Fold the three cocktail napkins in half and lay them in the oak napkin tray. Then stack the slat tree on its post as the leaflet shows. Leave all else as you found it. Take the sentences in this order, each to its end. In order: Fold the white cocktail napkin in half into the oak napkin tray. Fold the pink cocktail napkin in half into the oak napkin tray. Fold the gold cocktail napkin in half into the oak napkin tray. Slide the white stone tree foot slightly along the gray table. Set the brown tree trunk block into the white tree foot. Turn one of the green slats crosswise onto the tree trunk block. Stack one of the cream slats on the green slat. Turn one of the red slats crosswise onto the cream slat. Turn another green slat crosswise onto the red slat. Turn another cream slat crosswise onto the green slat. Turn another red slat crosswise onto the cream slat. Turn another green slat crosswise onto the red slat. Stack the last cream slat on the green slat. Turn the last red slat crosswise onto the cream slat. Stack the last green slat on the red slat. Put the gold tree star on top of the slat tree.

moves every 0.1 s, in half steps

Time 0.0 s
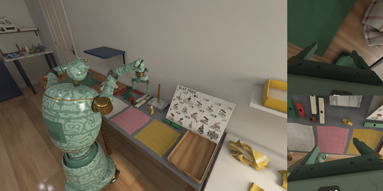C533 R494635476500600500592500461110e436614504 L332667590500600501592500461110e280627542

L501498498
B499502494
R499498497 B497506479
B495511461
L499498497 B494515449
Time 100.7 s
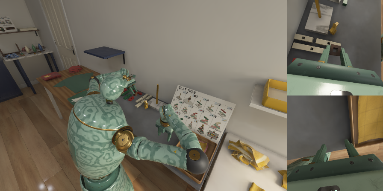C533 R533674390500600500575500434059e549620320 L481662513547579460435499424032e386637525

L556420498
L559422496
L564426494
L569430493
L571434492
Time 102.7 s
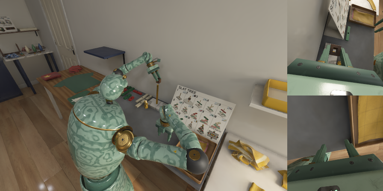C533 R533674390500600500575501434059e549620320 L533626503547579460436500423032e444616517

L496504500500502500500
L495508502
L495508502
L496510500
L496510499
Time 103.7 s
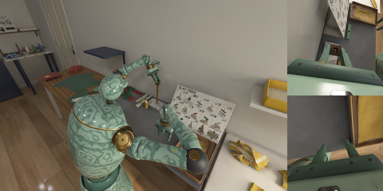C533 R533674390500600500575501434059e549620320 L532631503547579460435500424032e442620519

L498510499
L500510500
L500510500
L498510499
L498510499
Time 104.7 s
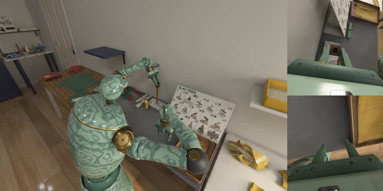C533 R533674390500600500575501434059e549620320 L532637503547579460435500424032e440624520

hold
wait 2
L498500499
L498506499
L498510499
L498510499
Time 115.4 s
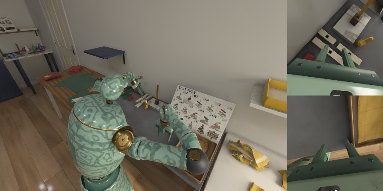C533 R533674390500600500575501434059e549620320 L496676531557582489480500402044e394643527

L453498536500466504500
L450500537500466504500
L449500539500468504500
L450500537500468504500
L453500536500466504500
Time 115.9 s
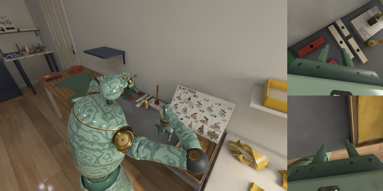C533 R533674390500600500575501434059e549620320 L484676541554584506511500401041e383640524

L453500536499466504500
L455502535499466504500
L455504535499466504500
L455504535499466504500
L453504534499466504500
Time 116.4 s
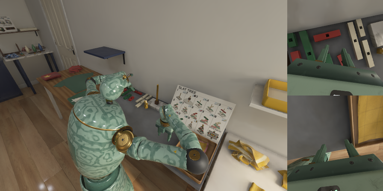C533 R533674390500600500575501434059e549620320 L472677551547586521541500409041e376639521

L453504534499466504500
L453506536499466502500
L451508539499466502500
L449510539499468502500
L456514533502474501500
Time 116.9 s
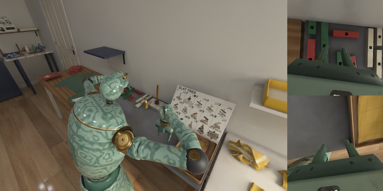C533 R533674390500600500575501434059e549620320 L459679561537587533567499426041e370638518

L462520527502478501500
L474520518500484500500
L482514513500490500500
L491508507
hold
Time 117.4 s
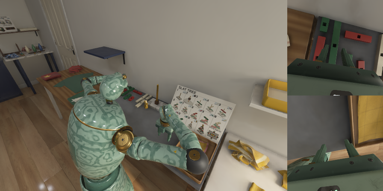C533 R533674390500600500575501434059e549620320 L453683565533586538576500435041e368638517

hold
L499498497
L499500497500500500497
L500508500500496500500
L502518501500494500500
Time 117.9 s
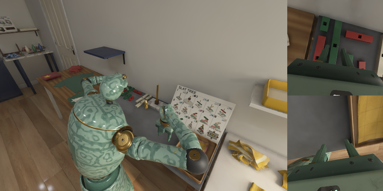C533 R533674390500600500575500434059e549620320 L453685565532587539577500436038e368638517

L504530501500494500500
L503536499500494500500
L500532500
L500522500
L498514499
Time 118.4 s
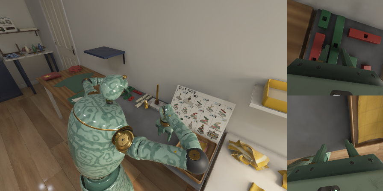C533 R533674390500600500575500434059e549620320 L453692566531587539579500439038e369639518

L498508499
hold
L501500498
hold
hold
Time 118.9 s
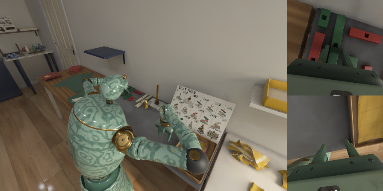C533 R533674390500600500575501434059e549620320 L453693566531587540579500439038e369639518

L498500499500500500495
hold
L498498499500500500495
L500498500
L500498500500500500495
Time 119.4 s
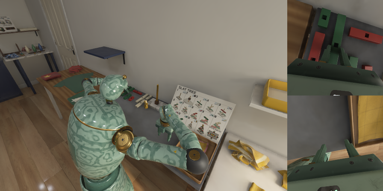C533 R533674390500600500575500434059e549620320 L453693566531587539579500439028e369639518

hold
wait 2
L499480497
L497458497
L498432495500502500500
L501416492500506500500
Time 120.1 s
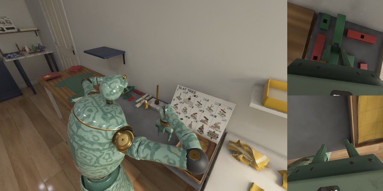C533 R533674390500600500575500434059e549620320 L453685565531587539579500438028e368638517

L512412485500514500500
L522416476500524500500
L529428473500530500500
L533438469500534500500
L533446468500534500500
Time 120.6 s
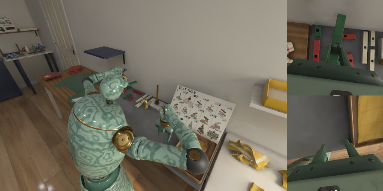C533 R533674390500600500575500434059e549620320 L459665559539587532564500423028e371637519

L533450468500534500500e523490513
L533452468500534500500e525488514
L533454468500534500500
L536456466500534500500
L539454465500534500500
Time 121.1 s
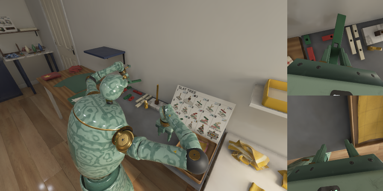C533 R533674390500600500575500434059e549620320 L468653551546587519537500407028e379635522

L540452462500534500500
L543450465499532497500
L547452466498532499500
L549452465500534500500
L552454464500534500500
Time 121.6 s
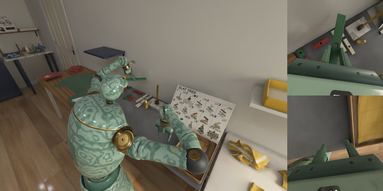C533 R533674390500600500575500434059e549620320 L480641541549587503506500400028e392631526

L552456464501534498500
L554462463501534498500
L557468461500532500500
L562474459500532500500
L564480455501534498500
